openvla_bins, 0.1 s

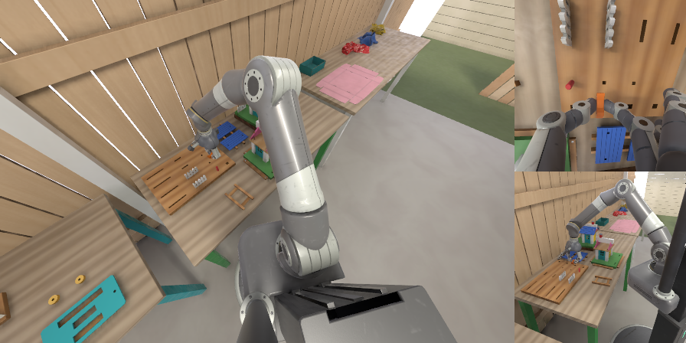R -243 -94 913, -7 47 88, -71 -64 29, 5, tips 0 -16 175, 30 111 168, 0 12 178, -30 111 168. Base. Camera 812, 0 -54 -84

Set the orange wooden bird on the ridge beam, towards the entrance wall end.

145 118 119 128 128 128 0 128 128 128 128 126 129 128 128 128 128 128 128 128 128 128
